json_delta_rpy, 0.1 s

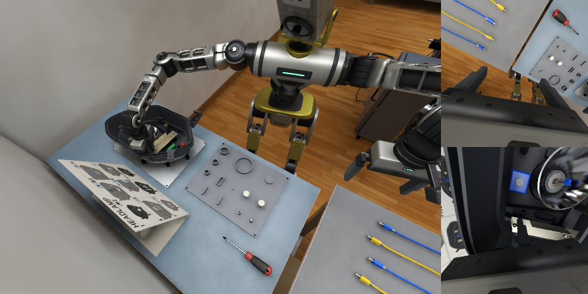R 401 -522 91, -1 0 -100, -99 -14 1, 12. L 459 240 366, 0 0 -100, 0 -100 0, 110. Base. Camera 763 -15 836, -52 -23 -82, -32 94 -7

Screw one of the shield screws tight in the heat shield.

{"right": {"position": {"x": 1.0, "y": -0.1, "z": -1.0}, "rotation": {"roll": 0.0, "pitch": 0.0, "yaw": 11.0}}}
